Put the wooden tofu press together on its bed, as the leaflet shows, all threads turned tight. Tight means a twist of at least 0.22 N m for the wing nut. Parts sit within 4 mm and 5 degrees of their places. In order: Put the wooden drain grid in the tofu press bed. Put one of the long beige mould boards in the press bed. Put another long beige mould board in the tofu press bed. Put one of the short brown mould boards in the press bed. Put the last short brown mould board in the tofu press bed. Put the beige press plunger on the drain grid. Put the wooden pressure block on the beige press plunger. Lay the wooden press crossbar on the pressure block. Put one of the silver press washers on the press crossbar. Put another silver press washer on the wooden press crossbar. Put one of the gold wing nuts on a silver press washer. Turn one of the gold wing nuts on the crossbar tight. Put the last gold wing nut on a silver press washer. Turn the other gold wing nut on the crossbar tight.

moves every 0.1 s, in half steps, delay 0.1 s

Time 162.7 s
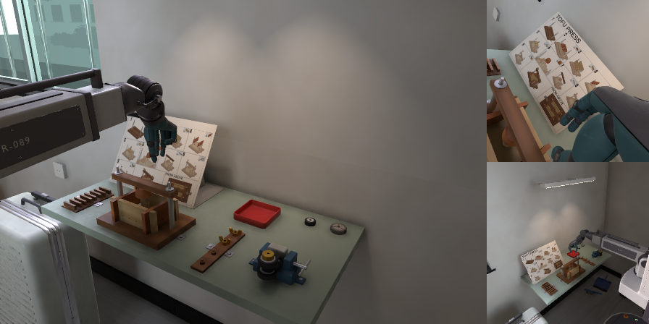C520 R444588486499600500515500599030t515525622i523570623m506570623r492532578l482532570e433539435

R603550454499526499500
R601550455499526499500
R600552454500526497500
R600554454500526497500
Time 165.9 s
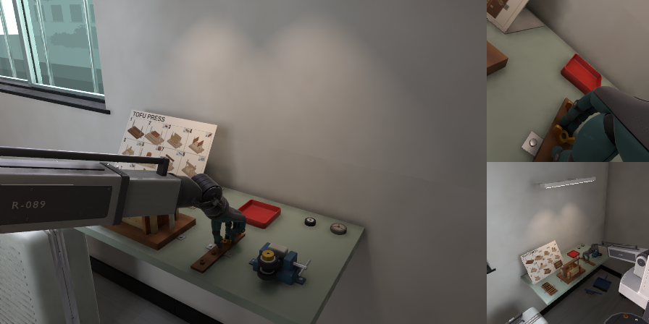C520 R487639466499600500551501586030t515525622i523570623m506570623r492532578l482532570e460581423

hold
Rt500504500i500499500m500496500
Rt500507500i500496500m500493500
Rt500510500i500492500m500489500
Rt500505500i500490500m500494500
Rt500504500i500491499m500494500
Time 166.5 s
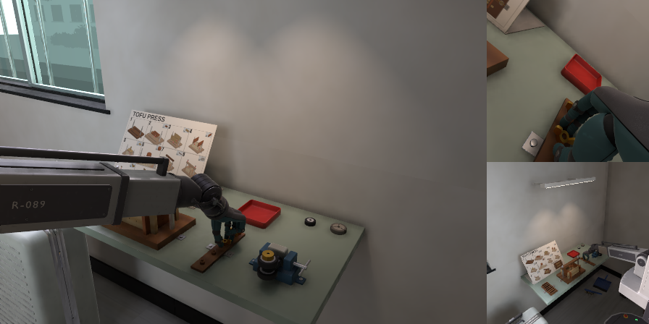C520 R487639466500600500551501586016t515532622i524565623m506562623r492532578l482532570e460581423

Rt500504500i500497500
Rt500499500i500498500
Rt500503498i500502500m500498498
Rt500508497i499499500m500496498r500499497l501500498
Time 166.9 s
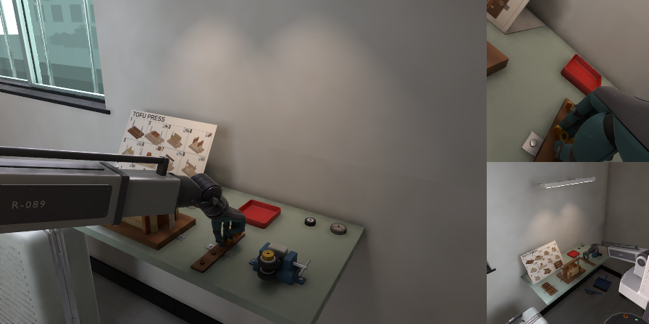C520 R487639466500600500551501586012t515533623i524560622m506560624r492532578l482532570e460581423

Rt501513495i499497499m499494497r500499496l502499496
Rt500510497m499495498r500499496
Rt500507498r500499496l502499496
Rr500499496l501499496
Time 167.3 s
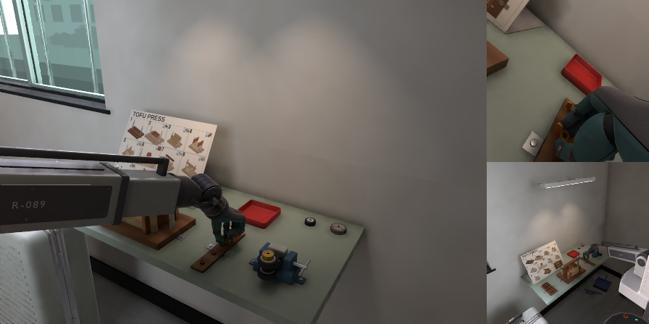C520 R487639466499600500551501586009t516535621i523561622m506559623r492531574l483531566e460581423

Rr500499496l501499496
Rr500499496l501499496
R500484500r500499496l501500497
R496454501500498500500
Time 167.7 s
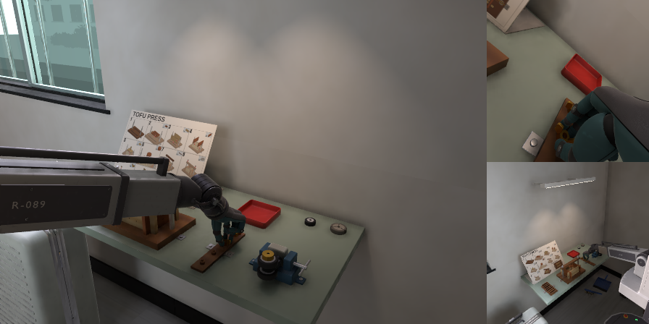C520 R487639466499600500551501586009t516535622i523561622m506559623r492529570l484530561e460580423

R479428509501490499500t499507498r500499496l500501498
R453412517500478500500
R436408523500470500500r500500496
R426410527501466501500t500509497i500496499m500495498l500501499
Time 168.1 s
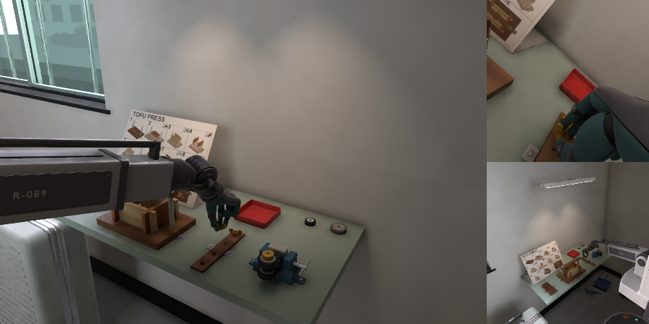C520 R479622469500600500541500591009t515535622i523561622m506559623r492528567l483531559e454565424

R423412530500464503500t500510496i500495499m500494498r500500497
R422412531500464503500t500511496r499500497
R423414530501464501500i499495499l501500500
R423416527501464501500t499509497
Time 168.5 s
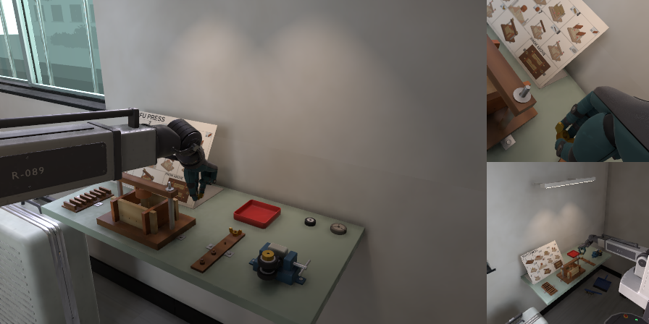C520 R462602475500600500516500599008t516536621i524560622m506559623r492529565l483531557e446549427

R437440524500470503500m500493497
R460486516500482503500
R481512510501490501500
R493512504
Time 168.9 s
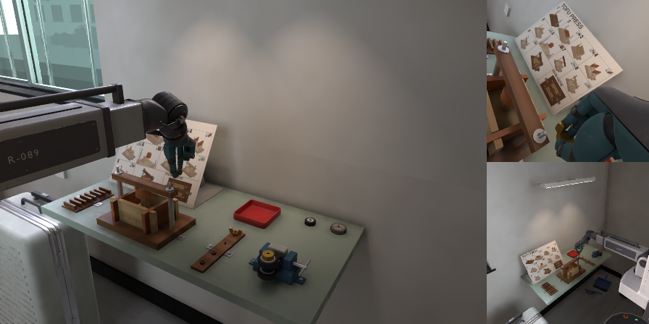C520 R450594479500600500498500600008t515536621i524560622m506558623r492529564l483531557e441544430

R499506501t499508497i499496499m500495498
R500502500499500501500t499506498i499497499m500496498
R503500500
hold
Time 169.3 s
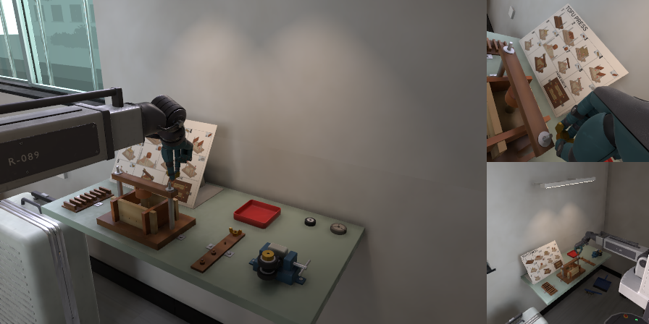C520 R449595479499600500496500600009t515535621i523560622m506559623r492529564l483531557e441544431

hold
hold
R496504499
R489508500
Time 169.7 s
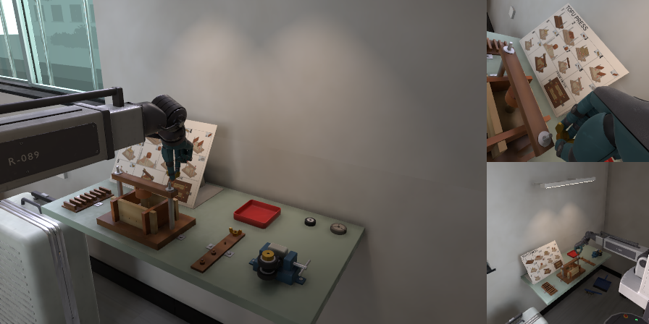C520 R449595479499600500496500600009t515535622i523560622m506559623r492529564l483531557e441545431

R486510500
R489508500
R494504500
R500502500
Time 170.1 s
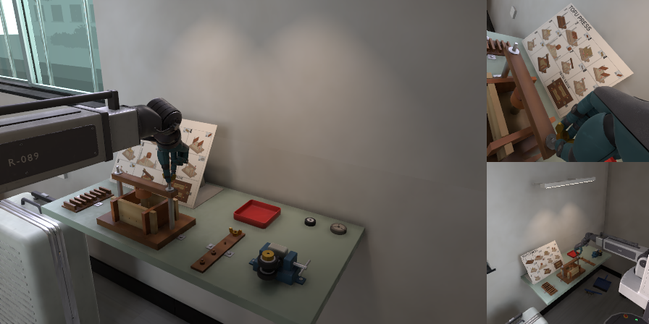C520 R446597479499600500496500600009t515535622i523560622m506559623r492529564l483531557e438546430

hold
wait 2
R503502500
R503504500
R501506501
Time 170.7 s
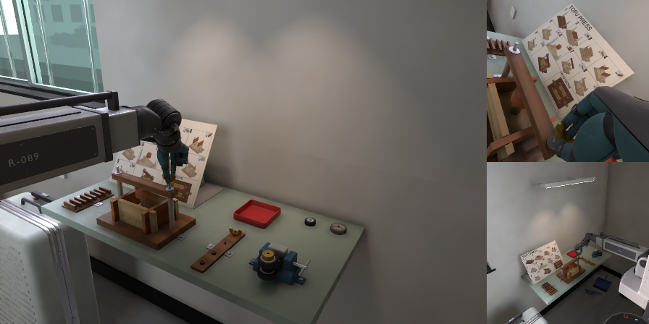C520 R446597479499600500496500600009t515535622i523560622m506559623r492529564l483531557e438547430

R501506501
R501506499
R501504499
hold
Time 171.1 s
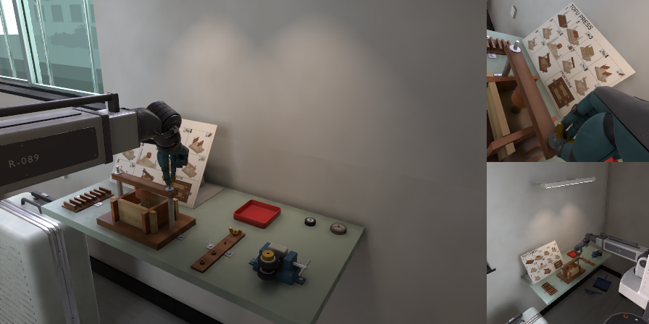C520 R446598479499600500496500600009t515535622i523560622m506559623r492529564l483531557e438548430

hold
R503508500
R503516500
R503518500
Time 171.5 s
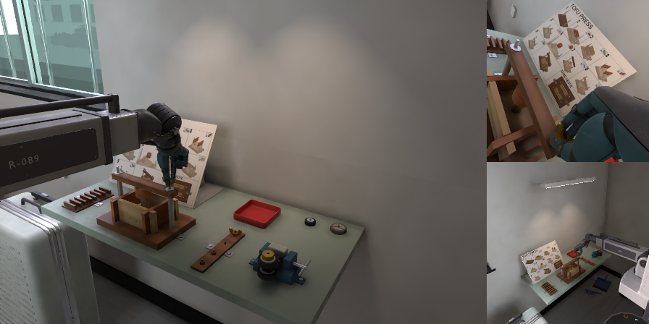C520 R446600479499600500496500600009t515535622i523560622m506559623r492529564l483531557e438549430

R503516500
hold
hold
R500504500500518500500t499508497i499495499m500495498
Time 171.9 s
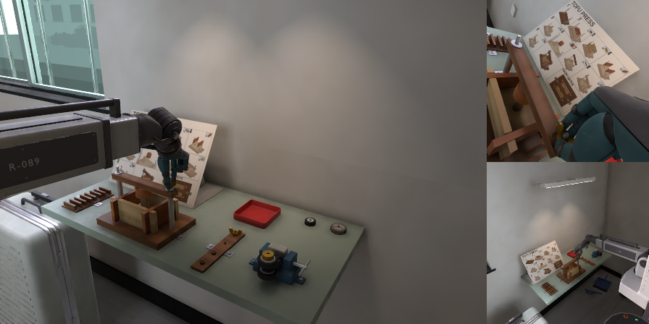C520 R446602479499600500496500600009t515535622i523560622m506558622r492529564l483531557e438550431

R500504500500540500500t499510497
R500504500499562499500
R500504500499578499500m500494498
R501504501500586500500t502510497m500493498
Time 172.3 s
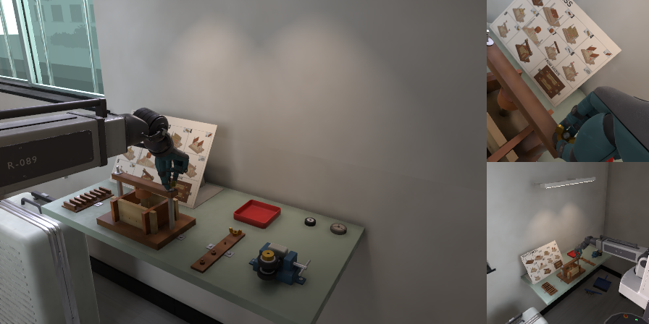C520 R446602479499600500539500592009t512536621i523559622m506560623r492529564l483531557e428550430

R501504501500590500500
R501502501499590499500
R501502501499588499500t505509497m500491497
R501502501499588499500
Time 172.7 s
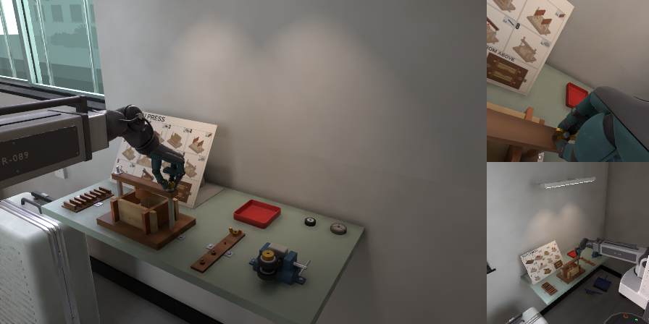C520 R446602480499600500587501549008t512536621i523559622m506560624r492529564l483531557e416550439

R501502501499590499500
R501502501499590499500
R503502503499586499500
R503500503499570499500
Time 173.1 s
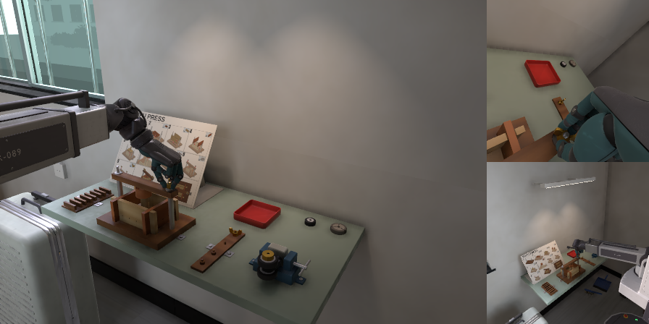C520 R446602480500600501599500485008t513535622i523559622m507559624r492529564l483531557e412551456

R501500501499552501500
R501502501499528501500
hold
R501500501500502500500t505510497m499492496
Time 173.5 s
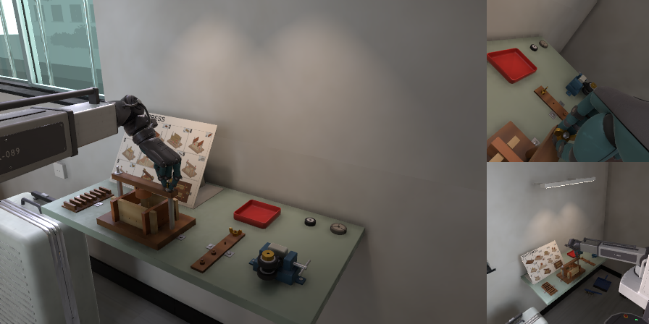C520 R446602480500600500592500462008t514535622i523559622m507559624r492529564l483531557e413551463

hold
hold
Rt503507497i499497499m500494497
Rt500502499i500499499m500498499r500500499l501500500
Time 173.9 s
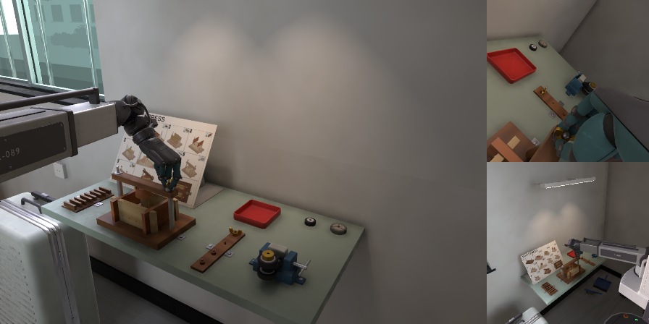C520 R446602480500600500592500461008t515536622i523559622m506559623r492529564l483531557e413551463

Rt499499500i500501500m501500500r500500499l499500500
Rm500501500r499500500l500500501
Rt500499500r499500500l500500501
Rt500499500i500501500m500501500r500500501l501500500
Rt500497500i500503501m500503500r501500500
Rt500493500i500507500m500508499r500500503l500500502
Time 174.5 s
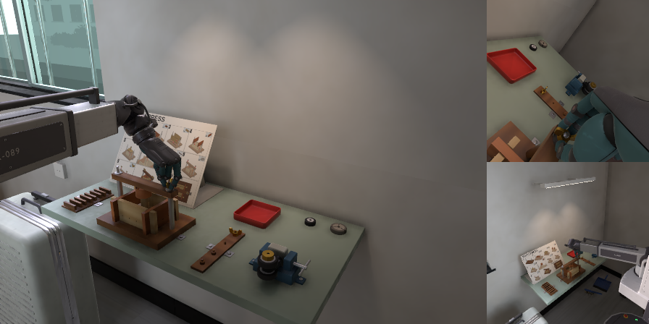C520 R446602480500600500592500461013t514533622i523562622m506562624r492528565l483531557e413551463

Rt501490500i500510500m500512499r500501505l501499506
Rt501489500i500511500m500512499r500501505l500500506
Rm500507500r500501504l500501509
Rt500495500r500501503l500501505
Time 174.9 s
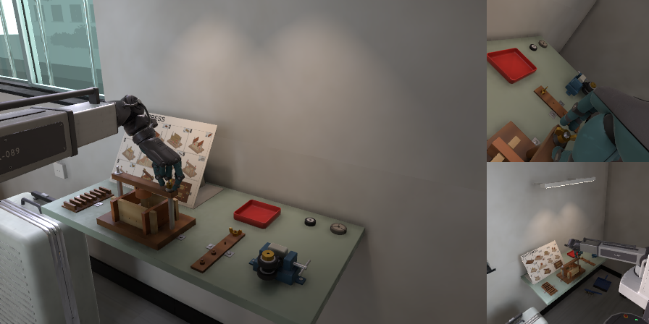C520 R446602480500600500592500461037t515522622i523573623m506575623r492529571l482531563e413551463

Rr499501503
Rr499501503l500501502
R504500499r499501503l500501502
R510496496r500501503l500501502
R516492493r500501503l500501502
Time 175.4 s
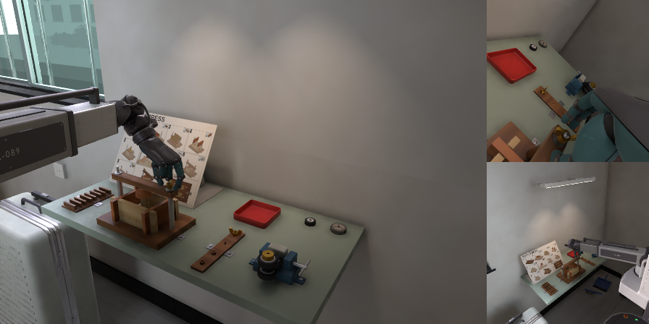C520 R446602480500600500592500461040t515520622i523575623m506575623r491531576l482532567e414550463

R517492500500498500500l500501502
R518494510500494500500r500500501l500500503
R524496516500490500500
R527500516500488500500l500500501
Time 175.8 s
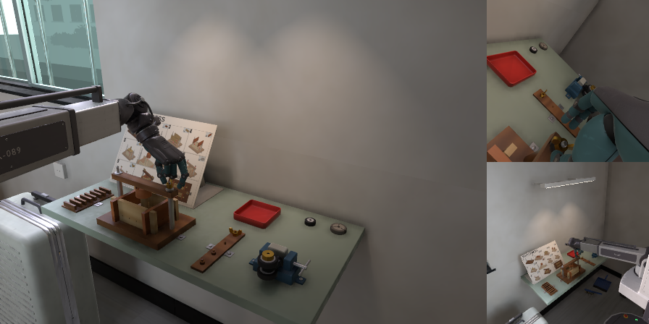C520 R450600481500600500593500465040t515520622i523575623m506575623r491532578l482532570e417549463

R531502509500488500500l500500501
R534500498500486500500
R531500486500486500500t502503500
R524500479500488500500t502505500
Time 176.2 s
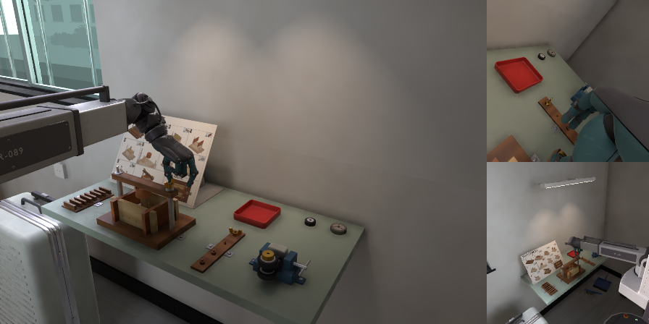C520 R456600482500600500597500474044t514516622i523575623m506575623r491531578l482532570e421549461

R513500473500488500500t501506500
R505500470500486500500t499507499
R492502472500486500500t498506499
R481502477500486500500t496505499
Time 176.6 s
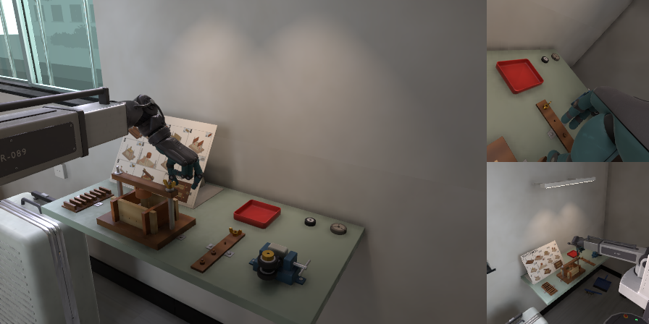C520 R458600477500600500599500484039t519521622i523575623m506575623r491531578l482532570e421549453

R473502487500486500500t494501500
R469502497500488500500t494498500
R469502508500488500500t495495501
R471502519500486500500t497493501
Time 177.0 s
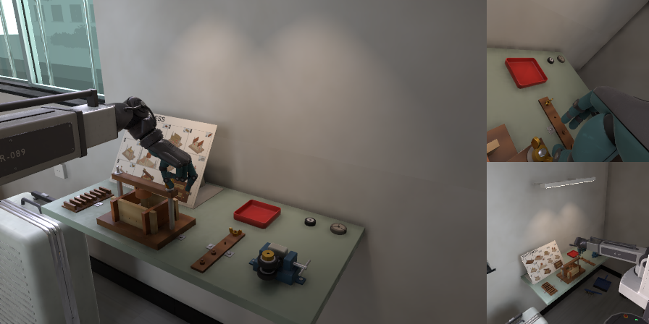C520 R452601475500600500600500493033t514527621i523575623m506575623r491531578l482532570e416549449

R481500529501486501500t499492501
R492500535501486501500t501492501
R504500535500486500500t502494501
R514502531500488500500t504495501
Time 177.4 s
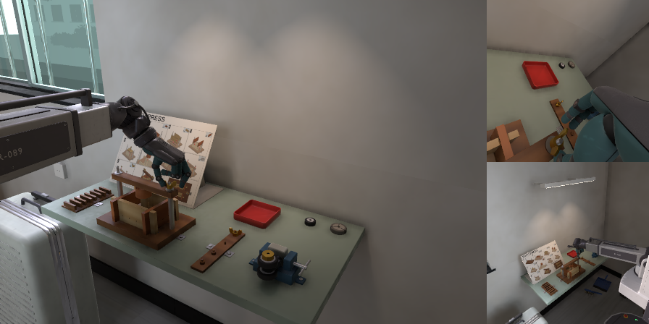C520 R448601481500600500600500504040t510520622i523575623m506575623r491531578l482532570e414549453

R525502526501488501500t505498501
R531500518501486501500t506501500
R534500506500488500500t506503500
R533500496500488500500t505506499
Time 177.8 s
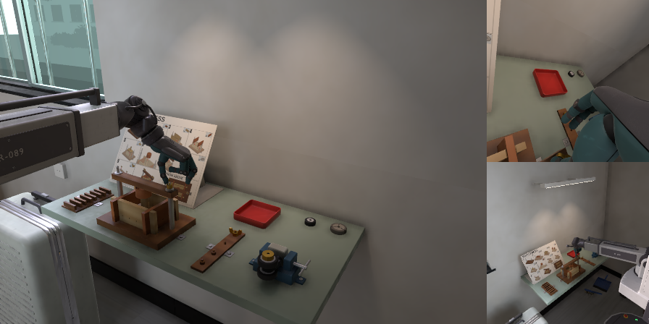C520 R453601486499600500599501514047t514513623i523575623m506575623r491531578l482532570e420549454

R527500485501486499500t503508499
R522500476501488499500t501509499
R510500471500488500500t499509499
R501500469500486500500t496508499
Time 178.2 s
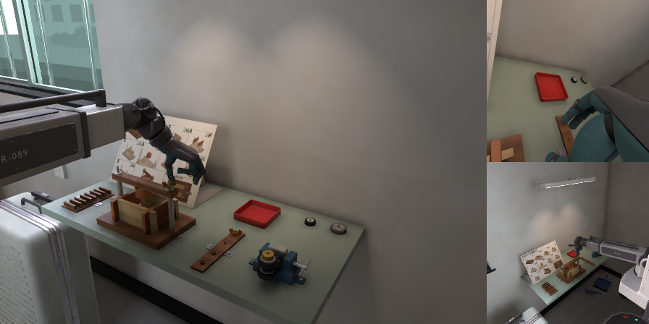C520 R458601483500600500597500524042t521518622i523575623m506575623r491531578l482532570e423549448

R489502471500486500500t494506499
R479502478500486500500t492503500
R472502488500486500500t492498500
R468502498500486500500t494495501
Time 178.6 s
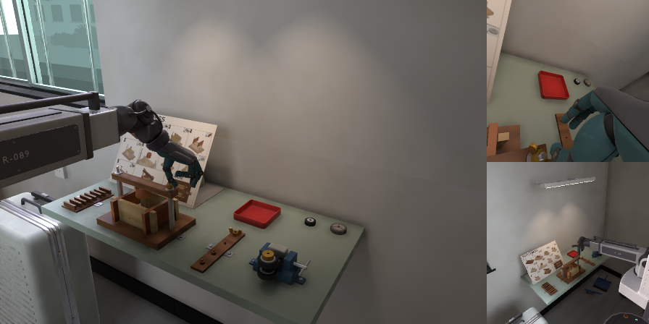C520 R454601478500600500594500535031t515529621i523575623m506575623r491531578l482532570e420550441

R469502511500488500500t496492501
R473502521500488500500t499491501
R482502531499486501500t501491501
R494500534500486503500t503493501
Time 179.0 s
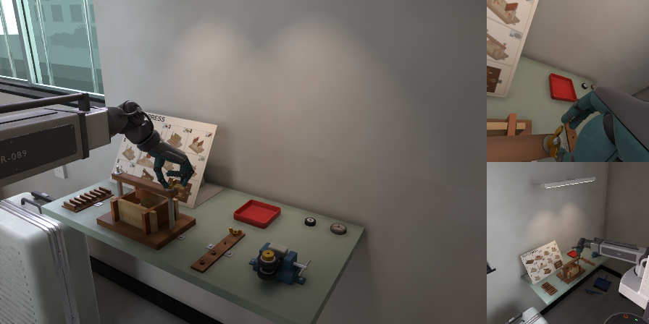C520 R448601481500600500590500543037t510522621i523575623m506575623r491531578l482532570e417550443

R505500534501488501500t505495501
R515500530500488500500t506498501
R525500523500486500500t507501501
R531500515501486501500t506504500
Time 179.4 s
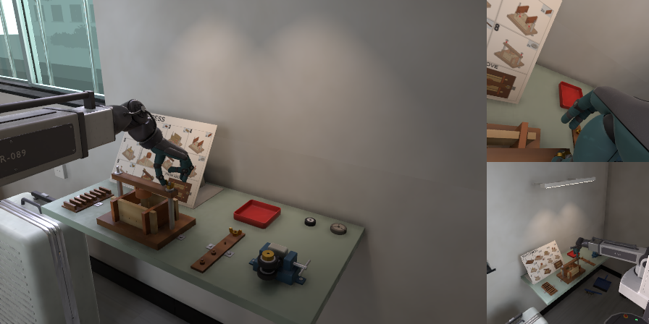C520 R449601487500600499585501552047t512513622i523575623m506575623r491531578l482532570e421550447

R531502503503488500500t504507500
R531502492501488499500t502509499
R524500482500488500500t500510499
R517500475500488500500t498510498
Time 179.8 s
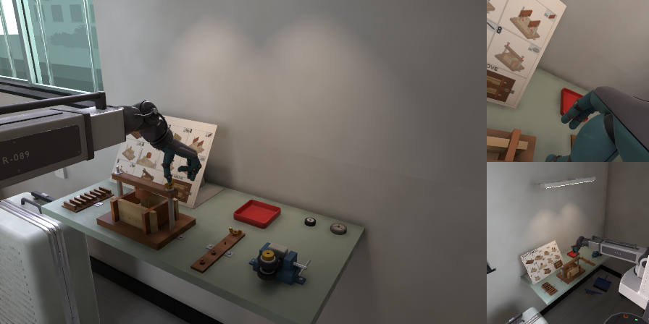C520 R455601488500600500580500560044t520516623i523575623m506575623r491531578l482532570e426550444

R508500470500486500500t495508499
R498502469500486500500t493505499
R486502471500486500500t492501500
R474502478500486500500t492497500
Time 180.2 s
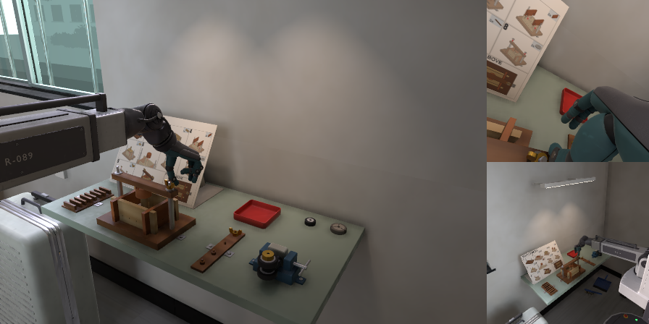C520 R455601482500600500574500568032t518528621i523575623m506575623r491531578l481532570e427550437

R468502489500486500500t495494501
R466502502499486501500t497492501
R470502515499486501500t500491502
R475500524501488501500t502492501
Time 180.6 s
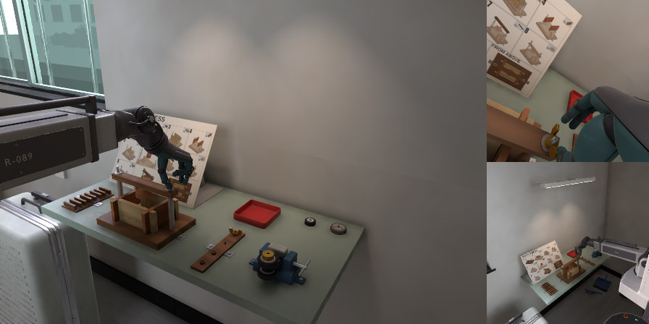C520 R448601481500600499565501576037t510523621i523575623m506575623r491531578l481532570e423550435

R484500529501488501500t504493501
R495500532500486500500t506496501
R508500534500486500500t506499501
R518500530501488501500t506503500
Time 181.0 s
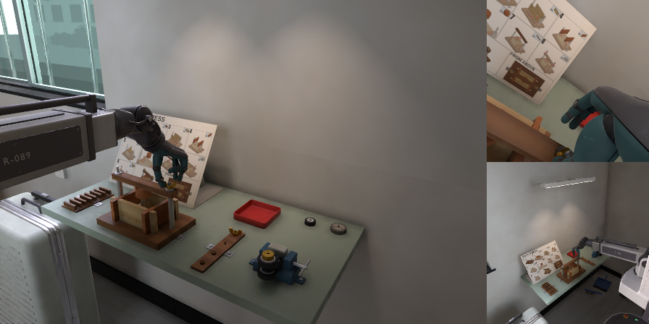C520 R446601487500600499558500582046t511514622i523575623m506575623r491531578l481532570e424550440

R525502520501488501500t505506500
R529502510500488500500t504508499
R531500498500488500500t502509499
R530500488500486500500t499509499
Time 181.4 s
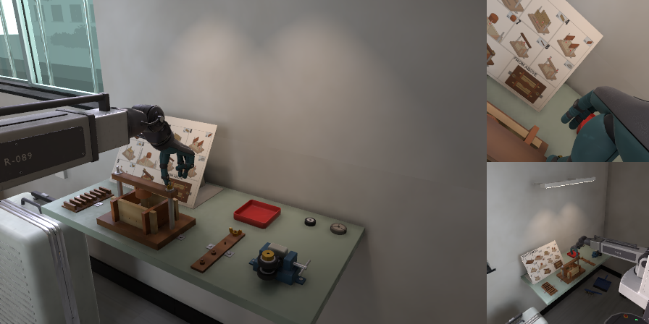C520 R450601491499600499550501587045t519515623i523575623m506575623r491531578l481532570e431550442

R524500479500486500500t497508499
R516500473500486500500t494506499
R503502469500486500500t492503499
R494502467500486500500t492499500
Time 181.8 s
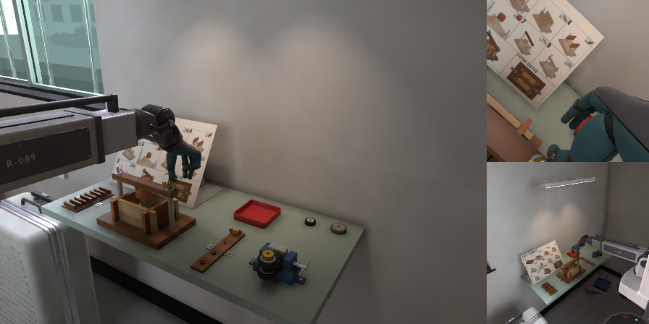C520 R454601487500600499541501591033t520526621i523575623m506575623r491531578l481532570e435550437

R481502471500486500500t493495501
R472502480500488500500t496493501
R468502492501488501500t498491501
R467502504501486501500t501492501
